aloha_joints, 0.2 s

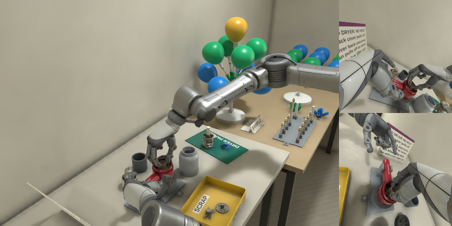R joints 80 34 -80 92 73 -46 20, 690 60 113, 0 0 -100, 50 86 0, 16, tips 16 34 134, 26 66 135, 6 66 135, -11 44 68. L joints 17 52 -34 119 16 -28 115, 645 185 151, 32 -88 -34, -94 -34 0, 54, tips 11 -3 134, 16 -99 135, 7 -47 80, -11 -44 71. Torso joints 690. Base. Camera 157 702 735, 54 -70 -46, -80 -59 -4
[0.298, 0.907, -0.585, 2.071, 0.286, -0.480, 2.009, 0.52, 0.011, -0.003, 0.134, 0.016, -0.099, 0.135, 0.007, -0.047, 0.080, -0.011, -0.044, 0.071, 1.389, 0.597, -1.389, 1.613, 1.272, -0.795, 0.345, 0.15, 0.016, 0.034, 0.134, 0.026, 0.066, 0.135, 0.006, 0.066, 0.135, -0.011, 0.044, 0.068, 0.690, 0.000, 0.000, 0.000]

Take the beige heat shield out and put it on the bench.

[0.297, 0.908, -0.584, 2.073, 0.286, -0.481, 2.009, 0.52, 0.011, -0.003, 0.134, 0.016, -0.098, 0.135, 0.007, -0.047, 0.080, -0.011, -0.044, 0.071, 1.435, 0.618, -1.383, 1.633, 1.318, -0.814, 0.348, 0.01, 0.017, 0.048, 0.129, 0.025, 0.059, 0.133, 0.006, 0.060, 0.132, -0.011, 0.044, 0.064, 0.690, 0.000, 0.000, 0.000]
